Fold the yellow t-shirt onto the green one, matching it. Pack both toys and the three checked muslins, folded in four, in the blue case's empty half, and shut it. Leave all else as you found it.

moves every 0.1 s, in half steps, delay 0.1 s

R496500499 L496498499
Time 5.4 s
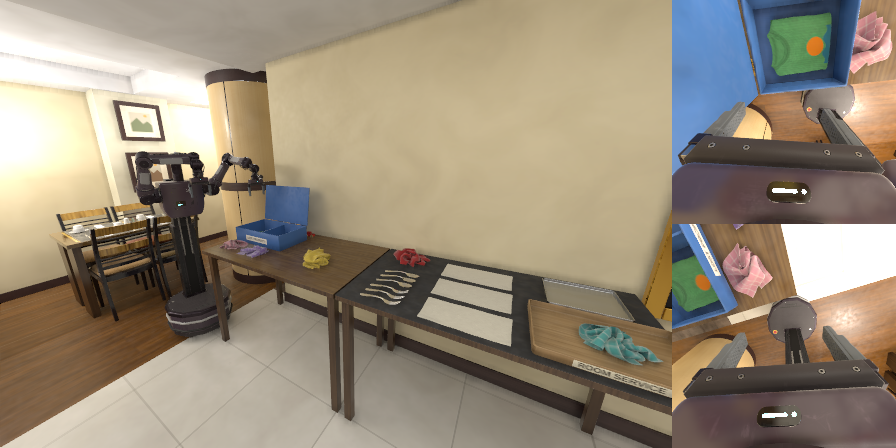C515 R256565701500600500429500430110e184500679 L330577781500600500429500430110e263503820

R496494499 L496494499
R496482499e504484503 L496482499e505484497
R496468501e504468501 L496466499e504466499
R496454501e504458503 L496452501e505458497
R496446499e503456510 L496446501e501454492
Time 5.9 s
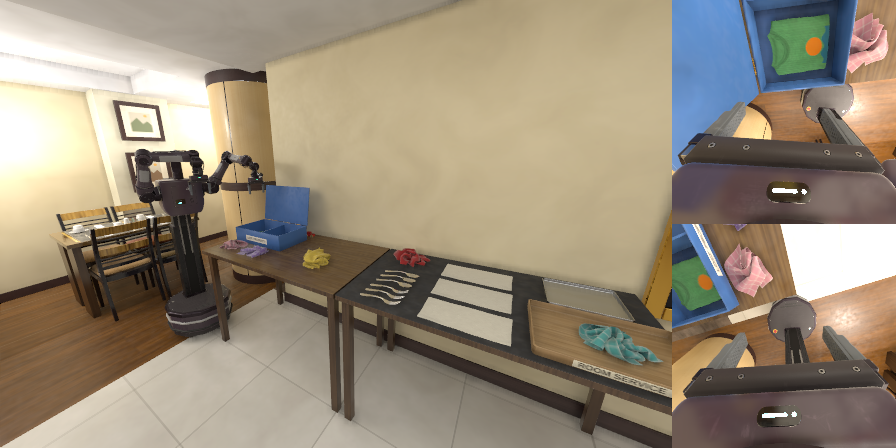C515 R256558701500600500429500430110e183494679 L330571781500600500429500430110e263497819

R496452499e503458508 L498452500e503456492
R496458499e504460503 L498456500e505460497
R498460500e504462501 L498458500e504460499
R498458500e504460503 L496458499e505460497
R496460501e504460503 L496460501e504460499
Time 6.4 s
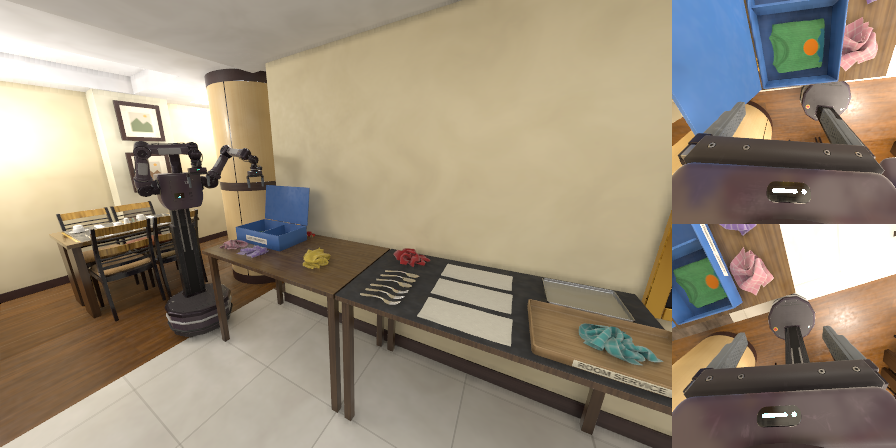C515 R257546701500600500428500430110e183482680 L330558781500600500429500430110e263485819

R496464501e504462499 L496462501e506462499
R496472501e505466493 L496470499e508466503
hold
hold
hold
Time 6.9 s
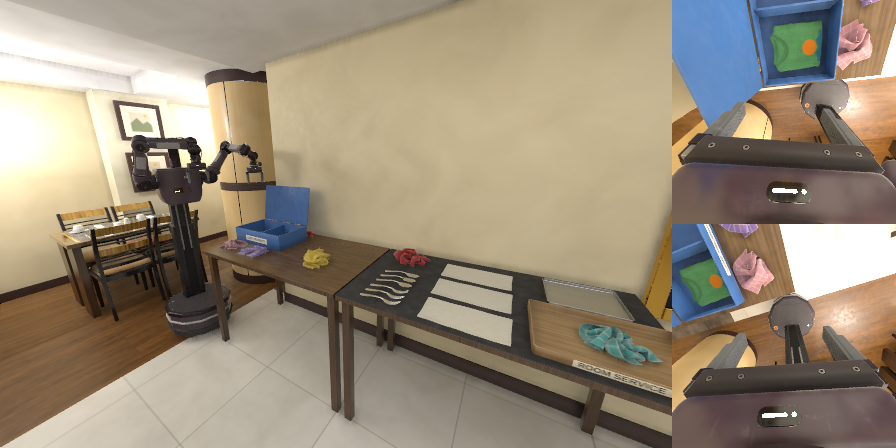C515 R256540701500600500429500430110e184475679 L330553781500600500429500430110e264479820

hold
hold
hold
L496496501
R496498499 L497498504498498500500
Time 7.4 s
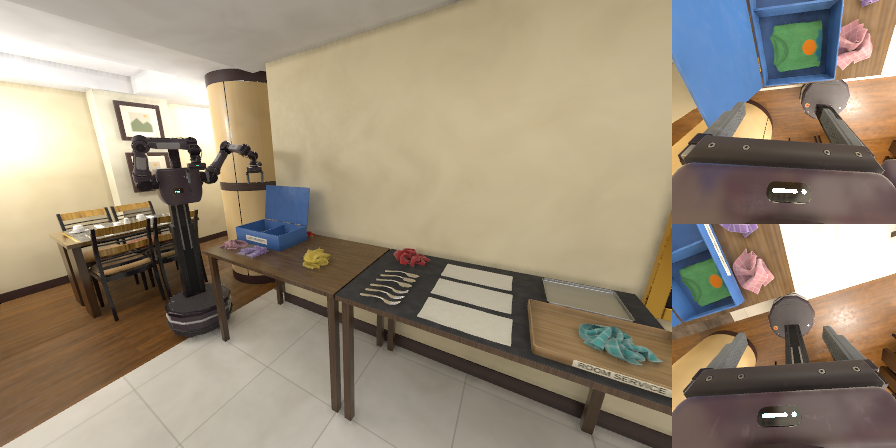C515 R256540701500600500429500430110e184475679 L330552781500600500429500430110e263478820

L499498504496496497500
L499500508494494497500
L499500510492492499500
L501500510490492499500
L503502510490490497500
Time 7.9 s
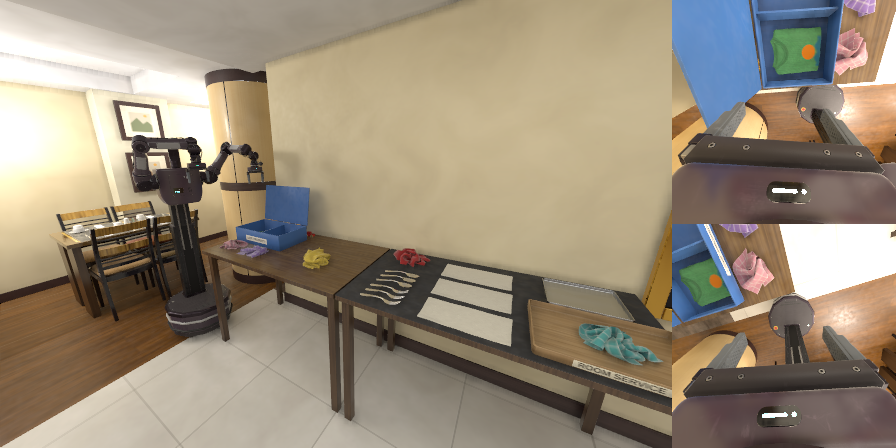C515 R257540701500600500429500430110e184475679 L331553783501600493433496426110e263481825

L503506510488488496500
L503508510484488498500
L505508509482486498500e505538541
L505510507482486498500e506544541
L506514501482486500500e509548540
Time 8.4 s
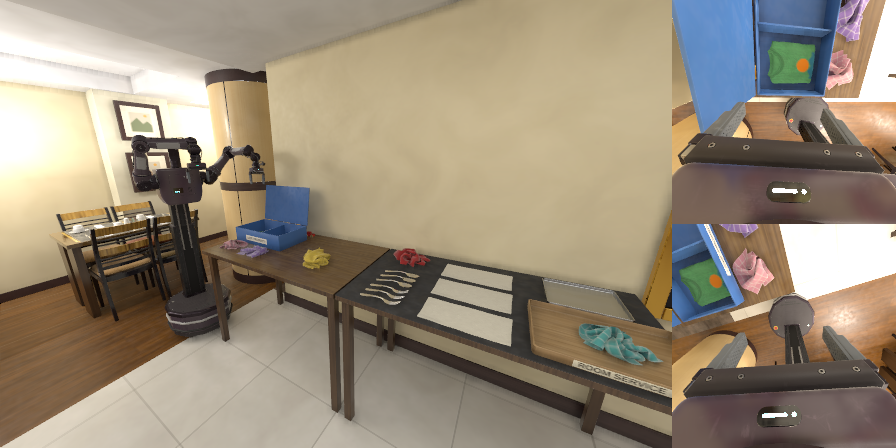C515 R257540701500600500429500430110e184475679 L333556786505598479443486419110e262491836

L505516493480486499500e509552538
L506516487478486499500e511556536
L507516479478488501500e516562532
L506516469478488501500e521564527
L507514461477490503500e523568523
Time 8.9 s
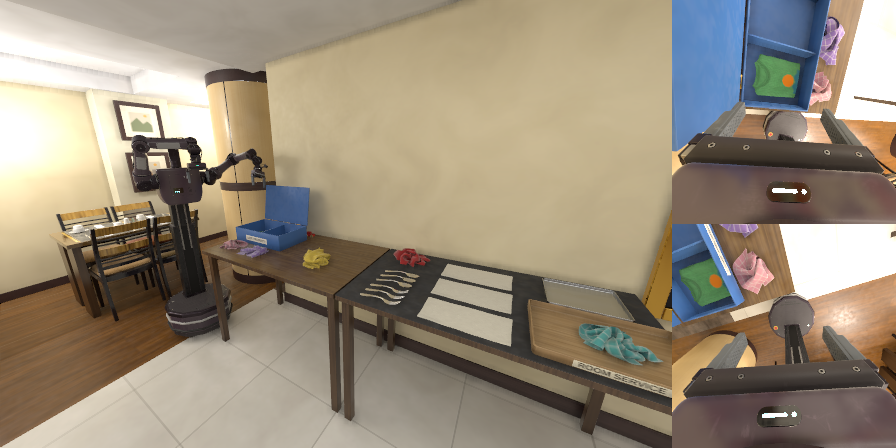C515 R256540701500600500429500430110e184475679 L336561781508591460453468418110e265507846

L507510450475492503500e528566514
L504508438478494501500e533568507
L503500430478496501500e538568499
L503492422478498501500e542562492
L499484415480500499500e545554482
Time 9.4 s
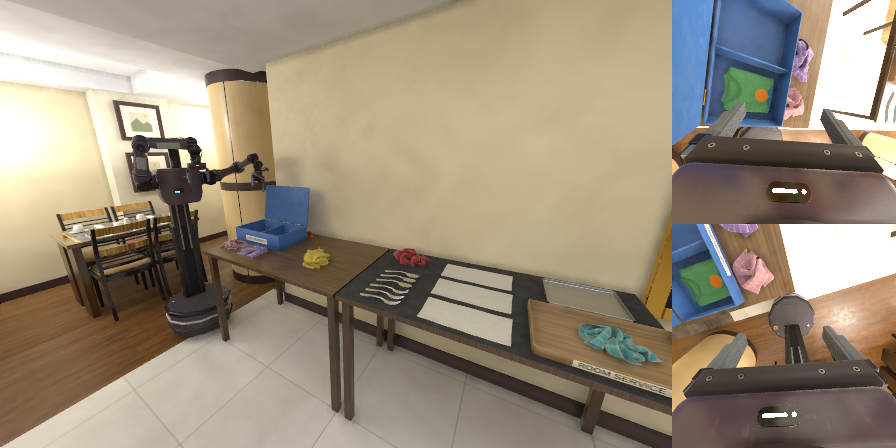C515 R257540701500600500429500430110e183475679 L338562763509580441459449425110e274526848

L494476408482502500500e548546476
L491466404482502498500e551540467
L487456403482504496500e552534461
L481446403485506494500
L477442404487506494500
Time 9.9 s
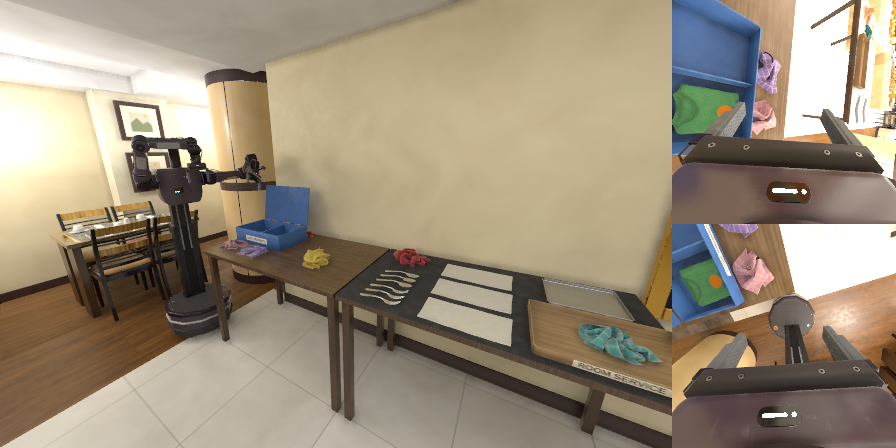C515 R257540701500600500429500430110e183475679 L336552737508570429455439435110e287535838

L470442407489506492500
Re503500505 L465444413493506489500e542490447
L461450416498508488500e538478447
L459454418502510486500e536466442
L457474428508510487500e530462444
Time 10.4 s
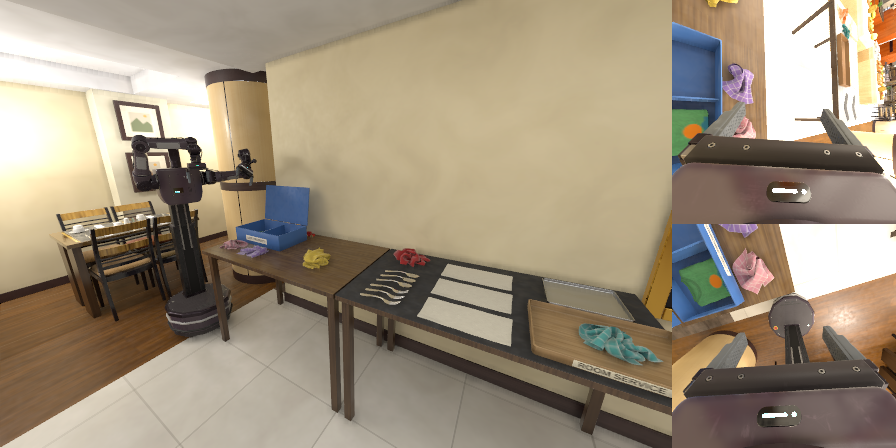C515 R257540701500600500428500430110e183475679 L327539712509566425445441441110e299531823

L460488438512510485500e521456448
L465500447516510484500e515450452
L471506458519508482500e508446453
L480510469521506483500e504448458
L487512480521504483500e497448461
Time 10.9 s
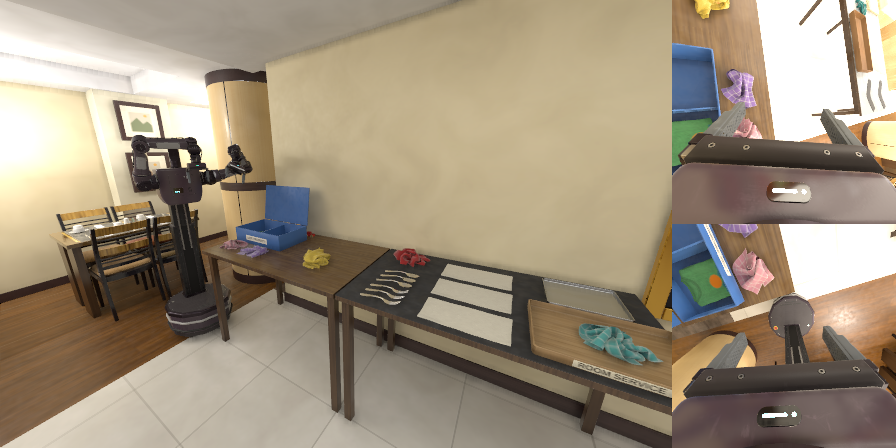C515 R257540701500600500428500430110e183475679 L319539698514575436432460438110e302517810

L492510487519502480500e492450467
L499506492519500480500e490452470
L504502499517498482500e488454472
L508498503515498482500e487460478
L509498505514498484500e485462480
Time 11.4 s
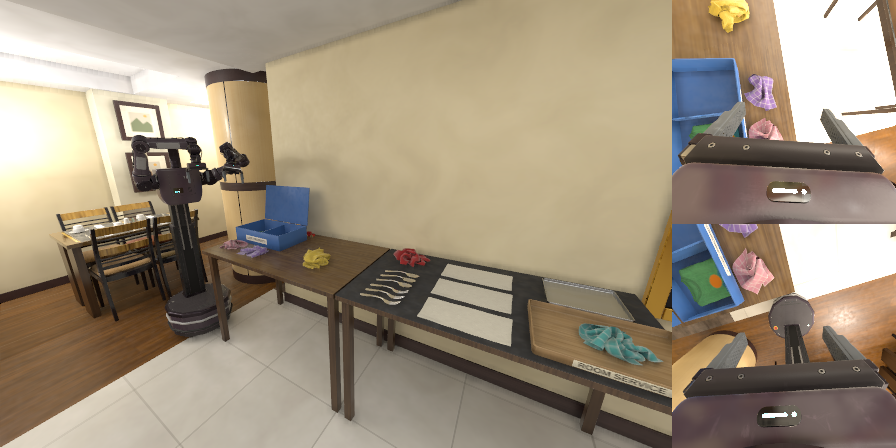C515 R256540701500600500429500430110e183475679 L320541697528581449427484434110e299504803

L509496507512496485500e484466482
L509494507510496487500e486472486
L507494507510496489500e489476488
L505494507507498493500e491482491
L503496506505498495500
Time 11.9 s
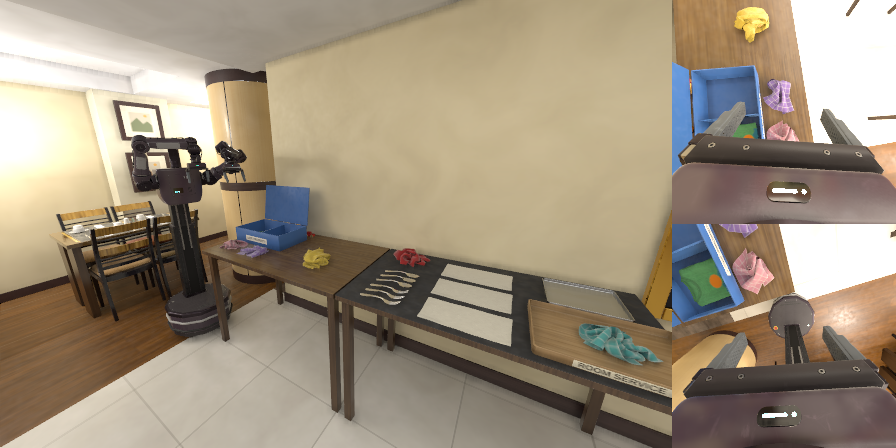C515 R256540701500600500429500430110e183475679 L324540699538582458428498431110e295496800

hold
L498496500
hold
L496498499
hold
hold
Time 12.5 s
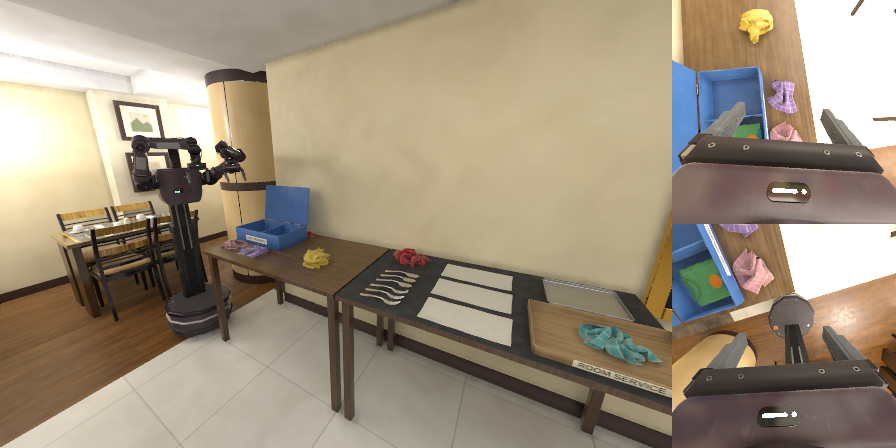C515 R257540701500600500429500430110e183475679 L324540699540582459428500430110e295496799

hold
L494498501
L492496501
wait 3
R490500456493500493500
R484500411486500486500e450494467
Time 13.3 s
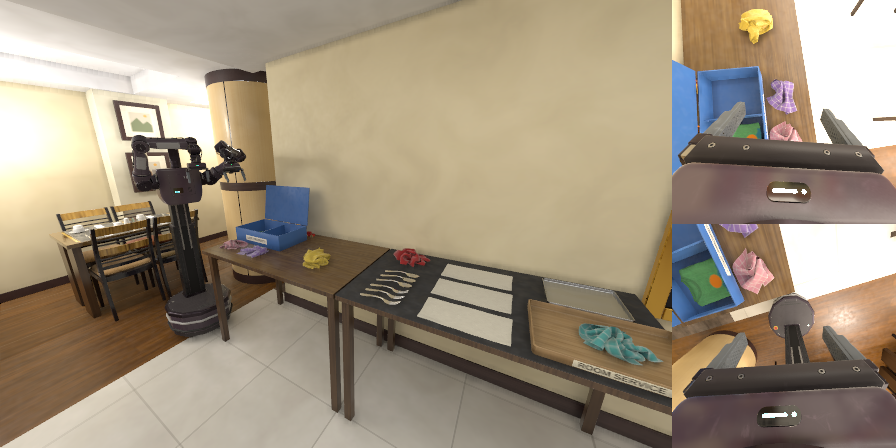C515 R256540700501600499429500430110e182475677 L324540699540582459428500430110e295496799

R480500394484500484500e435488473
R480498396484500484500e438490479
R483498401484500484500e447500477
R485500403484500484500e451506471
R485500403484500484500e457516462
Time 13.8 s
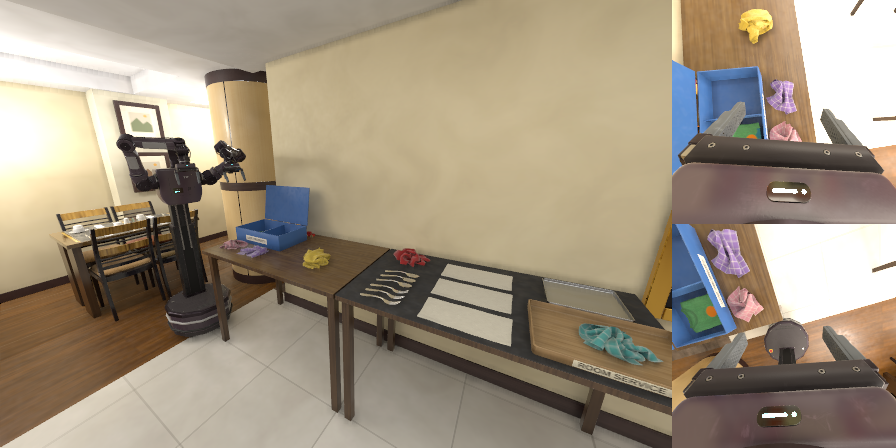C515 R252540671516597484429500430110e164474669 L323540699540582459428500430110e295496799

R485498401484500484500e457520458
R484498397484500484500e456520464
R482498399482500483500e456520470
R481498401482502483500e458524468
R483496403484500484500e462536456
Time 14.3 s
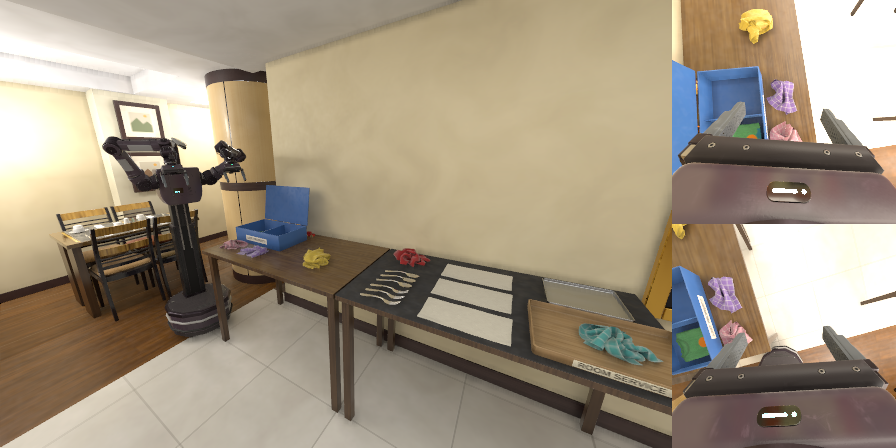C515 R248540640532589468429500430110e151480659 L324540699540582459428500430110e295496800

R483496401484500484500e461542458
R484498407484500486500e467542463
R489498444489500490500
R496498483
hold
